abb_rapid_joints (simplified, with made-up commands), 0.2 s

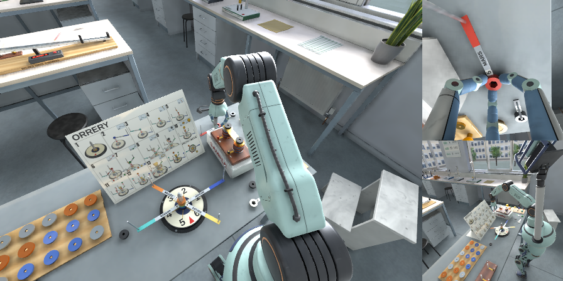R joints 20 52 72 1 53 30, 555 -219 865, -6 -1 -100, 63 -78 -3, 24, tips 0 -19 146, 19 11 146, -17 9 146. Torso joints 294. Base. Camera 34 168 1540, 52 -35 -78, -55 -84 0
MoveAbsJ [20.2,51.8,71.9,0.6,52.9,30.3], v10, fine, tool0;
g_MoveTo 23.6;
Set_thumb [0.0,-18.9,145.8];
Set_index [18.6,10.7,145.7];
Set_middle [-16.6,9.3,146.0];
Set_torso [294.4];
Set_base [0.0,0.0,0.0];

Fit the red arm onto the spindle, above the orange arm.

MoveAbsJ [20.2,51.2,72.1,0.5,53.5,30.4], v30, fine, tool0;
g_MoveTo 8.8;
Set_thumb [0.0,-1.9,137.0];
Set_index [-4.4,-2.3,132.8];
Set_middle [5.8,-2.9,132.2];
Set_base [-0.1,0.0,0.0];
